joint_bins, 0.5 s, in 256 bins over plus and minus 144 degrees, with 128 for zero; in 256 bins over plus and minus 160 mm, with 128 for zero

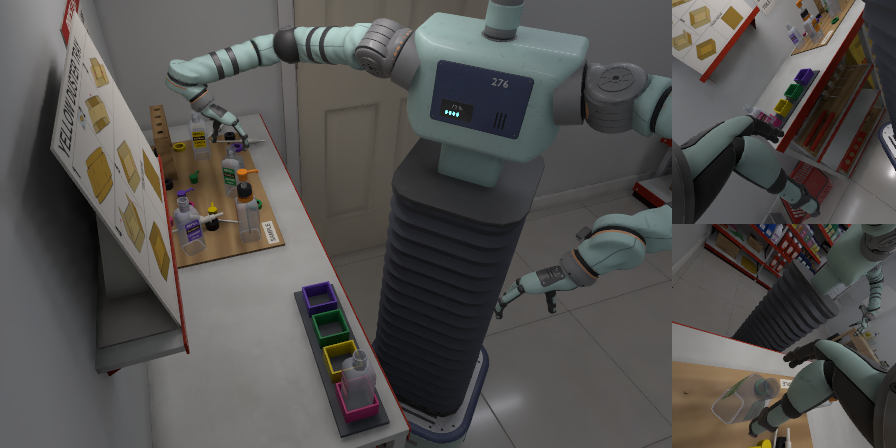R joints -34 72 29 74 159 -138 -79, 122 -616 180, 0 0 -100, -17 99 0, 81, tips 13 -8 104, 18 87 105, 3 88 105. L joints 65 85 -90 131 78 -30 14, 336 209 183, 0 0 -100, -50 87 0, 81, tips 13 10 103, 18 -89 104, 3 -90 105. Torso joints 402. Base. Camera 1014 160 879, -68 -34 -65, -46 89 1

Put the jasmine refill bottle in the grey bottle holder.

135 121 124 124 118 130 124 203 128 131 128 128 125 128 128 124 128 128 128 128 128 128 128 128 255 128 128 128 128 128 128 128 128 128 128 128 128 128
